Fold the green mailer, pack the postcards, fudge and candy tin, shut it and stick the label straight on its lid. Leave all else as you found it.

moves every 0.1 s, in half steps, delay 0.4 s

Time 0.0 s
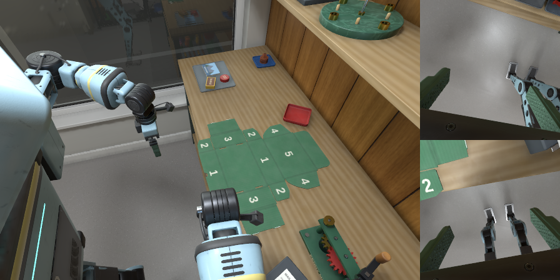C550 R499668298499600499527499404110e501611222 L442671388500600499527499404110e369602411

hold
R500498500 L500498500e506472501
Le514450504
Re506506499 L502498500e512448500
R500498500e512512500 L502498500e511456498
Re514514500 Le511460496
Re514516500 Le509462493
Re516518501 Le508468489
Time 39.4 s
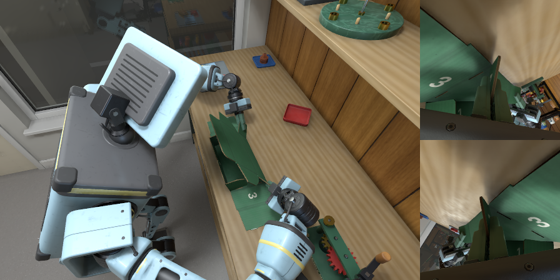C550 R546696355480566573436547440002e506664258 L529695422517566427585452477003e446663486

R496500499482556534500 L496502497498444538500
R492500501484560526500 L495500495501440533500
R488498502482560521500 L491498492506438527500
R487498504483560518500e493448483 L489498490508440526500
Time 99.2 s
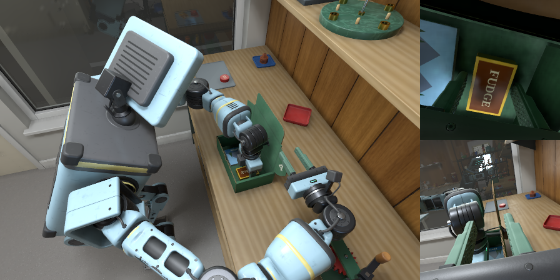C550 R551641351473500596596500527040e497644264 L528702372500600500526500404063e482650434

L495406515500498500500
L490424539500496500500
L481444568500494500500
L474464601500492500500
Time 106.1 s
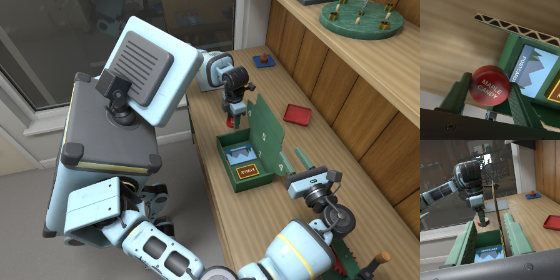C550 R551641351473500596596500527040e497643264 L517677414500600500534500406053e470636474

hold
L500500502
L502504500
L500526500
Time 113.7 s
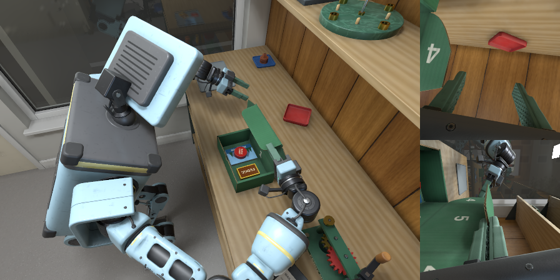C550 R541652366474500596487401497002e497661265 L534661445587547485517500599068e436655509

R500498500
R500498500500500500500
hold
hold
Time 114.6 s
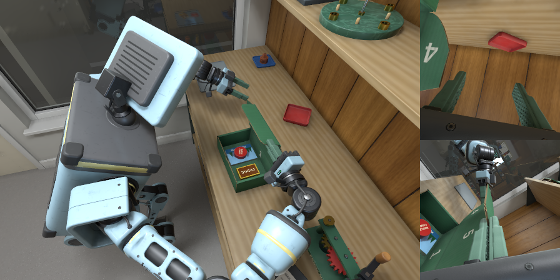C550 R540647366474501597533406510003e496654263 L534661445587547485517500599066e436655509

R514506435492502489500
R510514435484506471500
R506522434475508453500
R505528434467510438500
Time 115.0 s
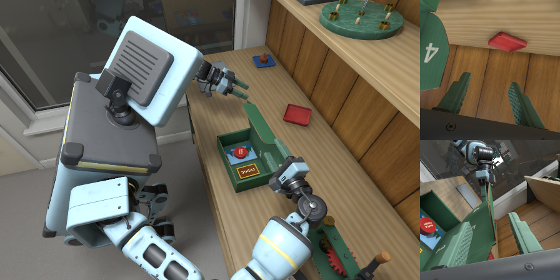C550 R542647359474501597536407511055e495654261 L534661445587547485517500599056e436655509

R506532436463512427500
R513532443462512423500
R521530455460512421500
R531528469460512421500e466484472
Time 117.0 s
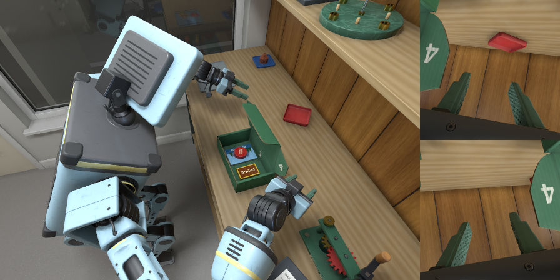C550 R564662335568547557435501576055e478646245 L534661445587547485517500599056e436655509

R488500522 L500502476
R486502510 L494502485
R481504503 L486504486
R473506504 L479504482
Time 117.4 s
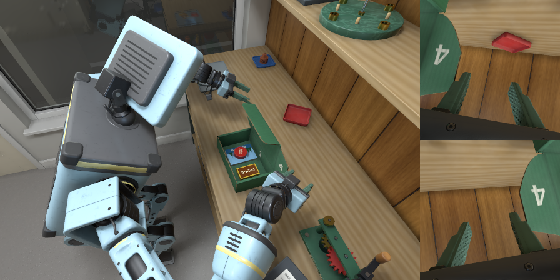C550 R563662340567547557435501576055e481645247 L534661439587547486516500599056e440656507

R467506505 L473506477
R464508508 L474508472
R463510516500492502500 L477510466500508500500
R466512523500486502500 L484510461500514502500e504498499
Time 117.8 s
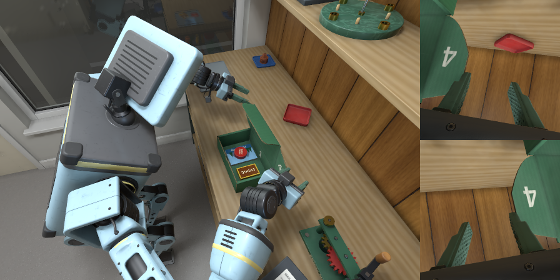C550 R560662342568547557435501576054e481646247 L532661437587547487515500599054e442656505

R474510526500480502500 L492508462500520502500e500498502
R477506527500474500500 L495504465500526500500e495500503
R488502522502466498500 L500504474498534498500e480504513
R497502516503462496500 L506504485499540496500e473504516
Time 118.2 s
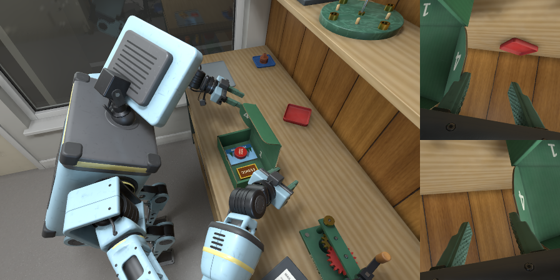C550 R552663343566547559433501574055e478646245 L527662432587547484519499598055e442657505

R504502513505460495500 L509502491499540494500e473502516
R502502514505458495500 L508502489499542494500e480494511
R502500514503456496500e525530518 L508502487499544494500e487486508
R501500518503456496500 L510502487499544494500
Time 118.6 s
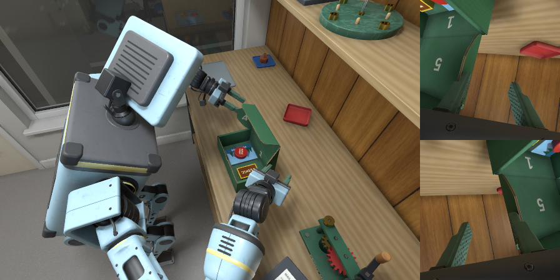C550 R548664348552547572419500558055e478647245 L526663425582546465539500592055e440656506

R498502524502456498500 L513502482498544498500
R497502530500454498500 L514502474500544500500e538528476
R496504536500454498500 L515504468502546500500
R496506538498454500500 L516506466502546500500
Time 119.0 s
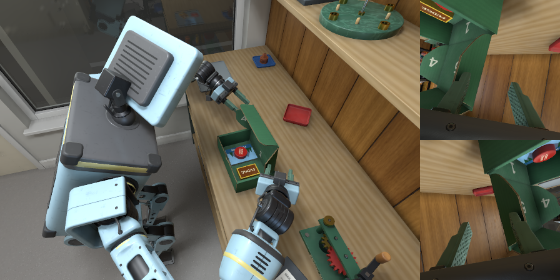C550 R549664351528543586405501530055e481650247 L528663423569542441566498575055e436655509

R494506539498458500500 L514508464502542500500
R494506539498466500500 L514508462502534500500
R492508539496476499500 L512506461500524500500
R490506539496486499500 L510504461500514500500
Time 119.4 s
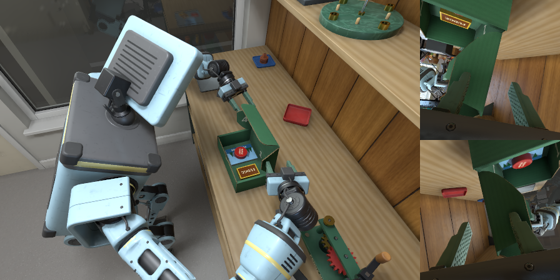C550 R548664357498541591400502497055e491655256 L531663418546542422587498550056e443659505

R488504539498494500500 L508504461
R490504537 L510504461
R494504527 L509502471500500498500
R498504514 L504502486
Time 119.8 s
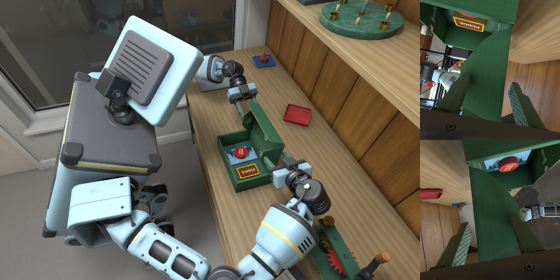C550 R547665365477542588403502474055e500657268 L534664410527542413596498529056e454663495

R499502504500500500497 L500502498500500500497
hold
hold
hold
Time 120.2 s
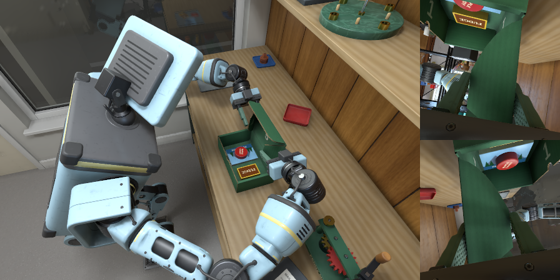C550 R545666372476543587404502473056e502657273 L536665403526542413596497527056e458664491

R506500501500502498490 L506500503500500500490
R510500502500502498490 L512500504500500500490
R512500504500500500490 L514500504500498500490
R512500504500500500490 L510500502500498500490
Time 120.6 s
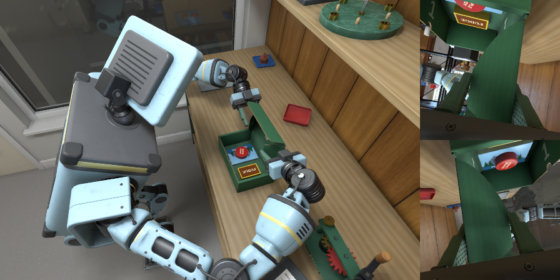C550 R545666372476543587404502472053e503657273 L535665403525542413596498527053e458664491

R508500503500500500490 L506500501500500500490
R502500500500500500490 L502500500500500500490
R500500500500500500490 L502500500500500500473
R500500500500500500490
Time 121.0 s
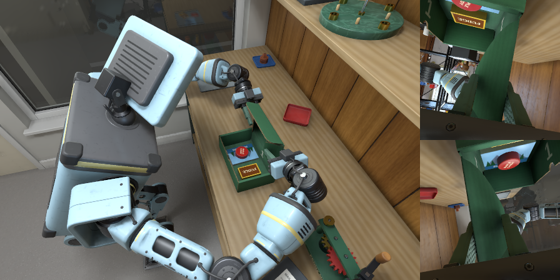C550 R547666372476543587404502473033e503657274 L538665404526542413596498527034e459664490

R498500500500500500492
R498500502500500500493
hold
hold
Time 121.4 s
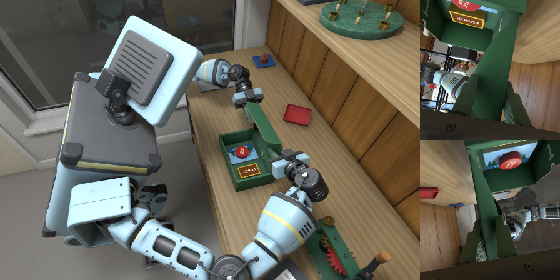C550 R548666372476543587404502473014e504657275 L538665404525542413596498527034e460664489

hold
R500500500500502500497
hold
hold
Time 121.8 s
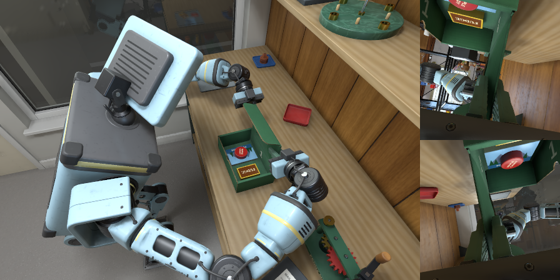C550 R547666373476543587404502473008e504657275 L538665404525542413596498526008e460664489

R492500497500500500540 L492498499500496500540
R483498493500500500540 L483498495500496500540
R477498490500502500540 L477498494500496500540
R477498492500502500540 L477498494500498500540
R479500493500500500540 L479498495500500500540
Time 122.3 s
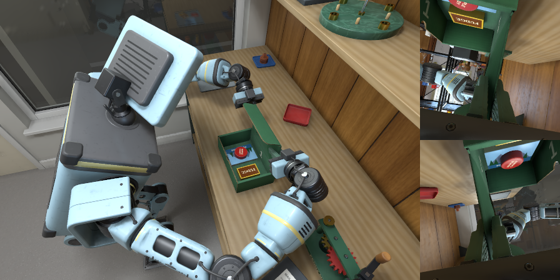C550 R547666372476543587404502473008e504657275 L538665404524542413597498526008e460664489

R481498493500500500529 L481500495500500500533
R489498492 L486500500
R498498486 L492498513
R510498461e491490482 L487496541
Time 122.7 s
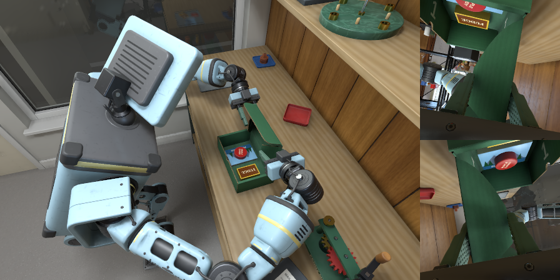C550 R543666371476543587404502473056e501657271 L533665403526542413596498527052e457664492

R521496434 L481498566e462494536
R523496421 L477498579e453496539
R520496424 L478496575
R514500452 L486500546
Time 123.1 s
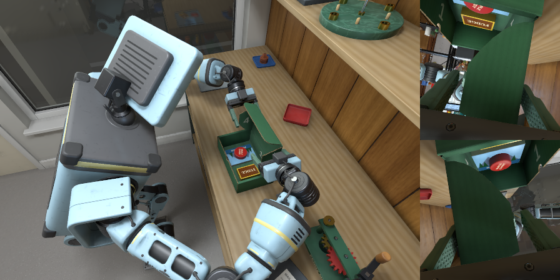C550 R540666369476543587404502473085e500657268 L530664404526542413596498528085e455664494

L495500515
hold
L500500500
R499498494498500498460 L502492500502500500461
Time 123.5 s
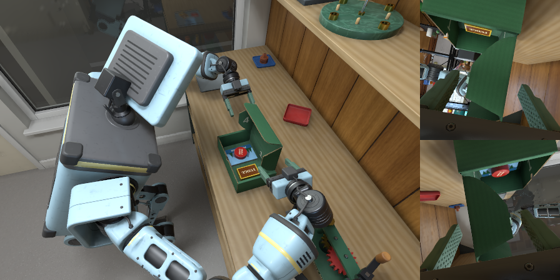C550 R545665353477543587404502473085e496656262 L526664419526542413596498528085e446664501

R501492456488502486460 L517456497506500503500
R503486415478504474460 L532416493511500506500
R505482393474504470468 L534400487513500508500
R503482391474504470500 L533408481511498508500
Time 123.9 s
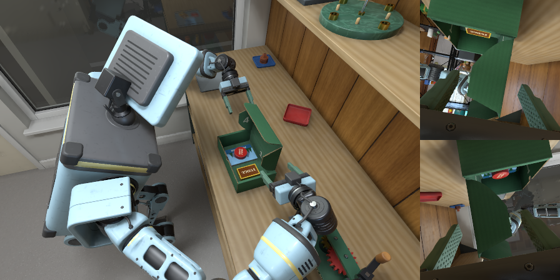C550 R546665351476543587404502473085e496656262 L525664421526542413596498527085e445664502

R503482393473504467500 L532436463509498506500
R500486397475504468500 L530464440
R494492398477506468500 L529486422502500500500
R486498400479506466500 L525498417
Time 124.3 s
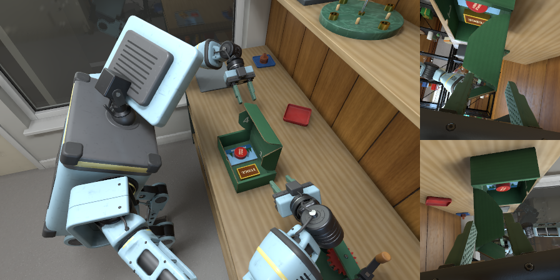C550 R546662336486556581404514474034e490652255 L531649420524549416596500527046e453653497

R475506403484506463500 L518506426e529490460
R468512406486506461500 L513512441e521494469
R460518410488506462500 L503518466e508504489
R455524414490504462500 L494526487
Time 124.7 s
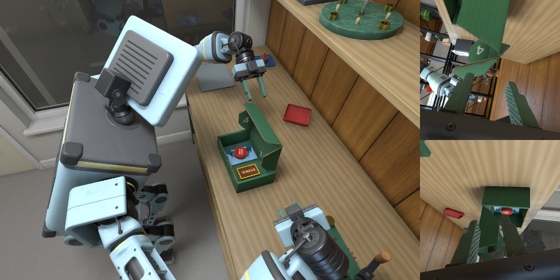C550 R546659314504572570409532473030e479648245 L537640408523553418596501528046e463645486

R453526414492504462500e366506466 L488528498500500498500
R453522414492506460500e361504480 L488528498501500494500
R453524412492506460500e362508492 L481530495506500491500
R451524411492506460500e374518504 L469530491508500487500
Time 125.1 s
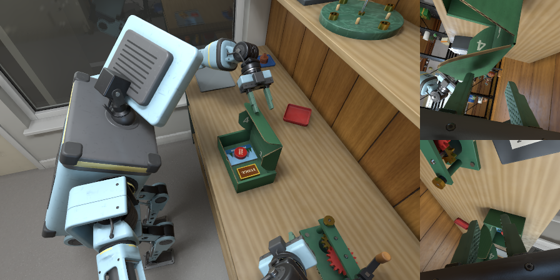C550 R539662293529574560420553472030e457648233 L540642395523553418596501528046e468644480

R451520411492506460500 L459532487512500486500
R454520418492504462500 L456538487516500486500
R471516451494502477500 L454538485519498485500
R493506483 L458540487519498485500
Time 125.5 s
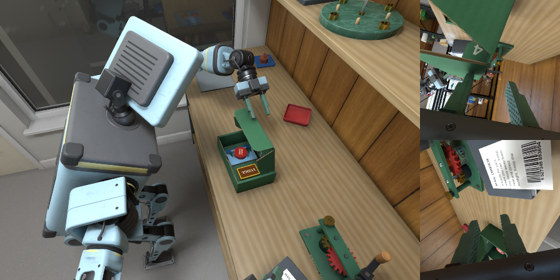C550 R529667274552566554438573471030e427649229 L537648394525553419596497528046e466647483

L461544488519498485500
L461546488517498482500
L461544488518498479500
L465546488520496477500
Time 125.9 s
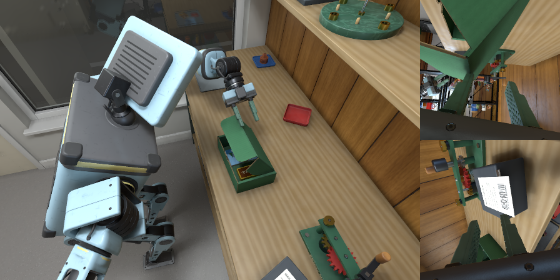C550 R519671259569553550457585469030e406656232 L527653392532557425595484528046e461646489

L471550489520496477500
L475552492518496477500
L479554495514496474500
L481548493510498475500
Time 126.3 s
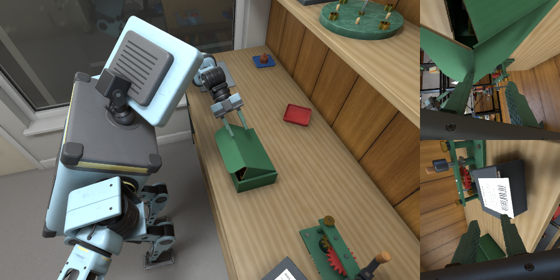C550 R520671258569553549457585468030e406656232 L519663389541561433591468527046e458645492

L488530496505500485500e500516500
hold
hold
L502500500
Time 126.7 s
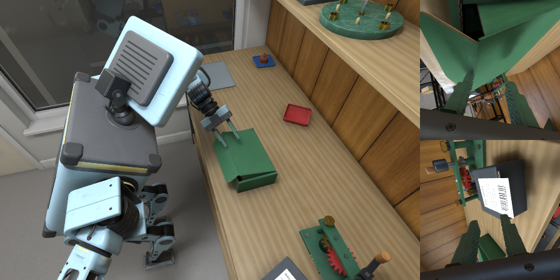C550 R520671258569553549457585468030e406656232 L513674387555560442582449524046e458647492

hold
hold
R517490545504500515500 L502494500500502502516
R536478591505498529500 L504488501
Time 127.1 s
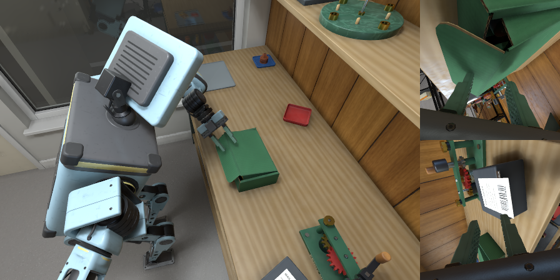C550 R520671258569553549457585468030e407656232 L511677387559558443579443523046e458649492

R545476612506498535500e608458483 L506486501499504504500
R543476610506498535500e619480489 L506488501499504504500
R541476610506498535500e630492498 L504488501500504502500
R541476608506498535500 L504488501500504502500
R541488608506500535500 L504488501499504504500
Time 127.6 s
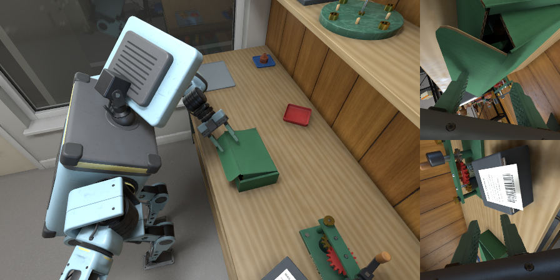C550 R523668268563559551449580470030e414651230 L511676387558558443579443523062e458648493

R544494604507500533500 L506486501499502504500
R546508605507498533500 L506490501499502508500
R548520603505498531500 L506490499496502510500
R549532601505498531500 L508488499496500510500
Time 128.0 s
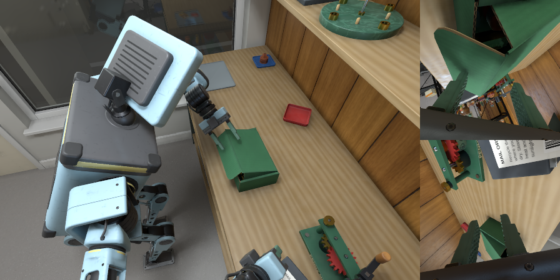C550 R532664291544571555429565472030e442648230 L512674387554559441582446520062e458646493

R549540599507498532500 L506488499496500510500
R549544599507500532500e591510575 L506490501498500512500
R551544599505500531500 L506490501498500512500
R551542599505498529500 L506488499496500510500
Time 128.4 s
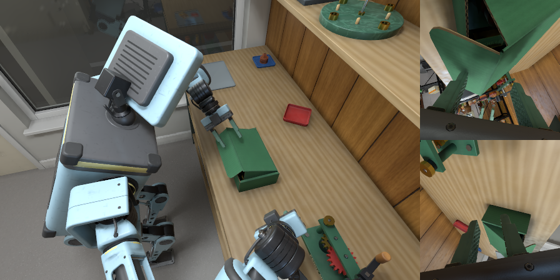C550 R542665314525578558415547474030e471649240 L513671387550561439585450519062e458644492

R549546597505498529500 L506490499496500510500
R547544597505500529500 L508490499496500512500
R544544594504500527500 L508488499496500512500
R529546582503500521500 L509484491494502515500
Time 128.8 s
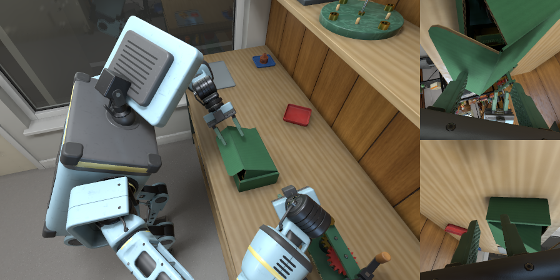C550 R553674335505578562407526475030e492652257 L515668387545564438588458520062e459642491

R515550571504500513500 L515480484491502521500
R501554557 L518478477490500525500
R490554549 L521476471488500526500
R482540534500500500500 L519474458488502522500
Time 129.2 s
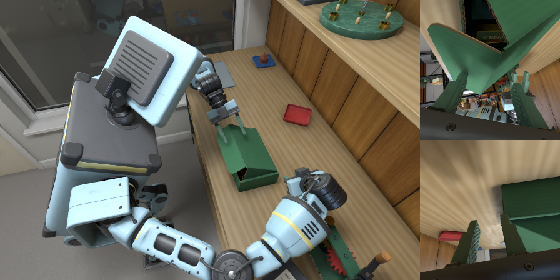C550 R563683356487575564403505474030e506656280 L516666387539566436592466522062e460642490

R483524520 L519476446491502519500
R483512505 L519474434491500517500
R484506499 L517478434492500515500e532486440
R490500498e498496488 L511486457
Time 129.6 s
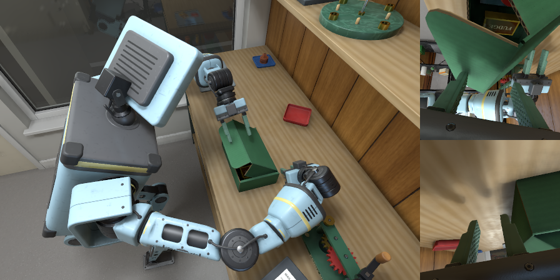C550 R564695369482573566403500474030e509661291 L520661382527567431596484523062e465642484

hold
L500498502500498500500
L500502502
hold
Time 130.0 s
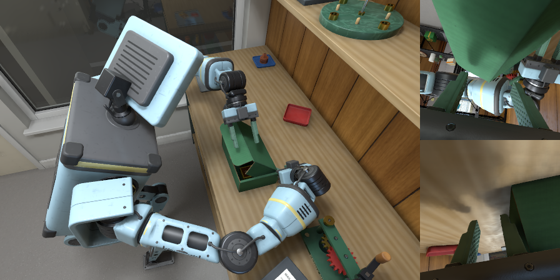C550 R560699372482573566403500474030e509664290 L524656369517565426598499522062e472640472

hold
hold
L490516498503500494504
L482532497508500491500
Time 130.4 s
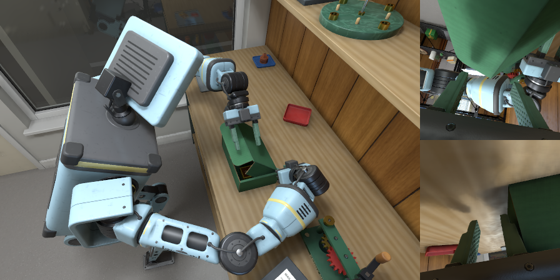C550 R560698372482573566403500474030e509663289 L524655367517565426597500523062e473639470

L484534497508500489500
L492528499506500491500
L496526497506500489500
L496530497506500487500
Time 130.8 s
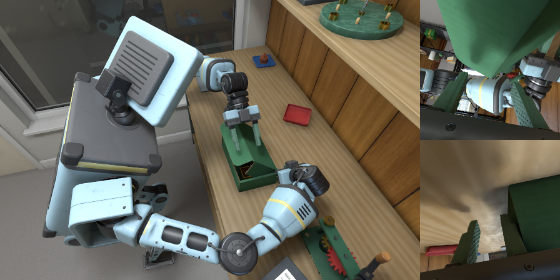C550 R560698372482573566403500474030e509663289 L524657367518565426597498523066e473640471

L498528500506500487500
L504528503506500491500
L512524502503500492500
L519524505503498496500
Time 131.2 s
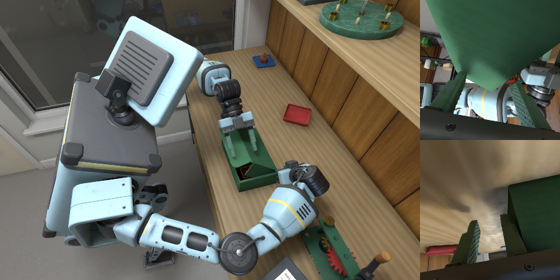C550 R560698372482573566403500474030e509663289 L521663367524567430597490523066e472640472

L525520506503498496500
L525514506503500496500
L519508505501500496500
L512504504
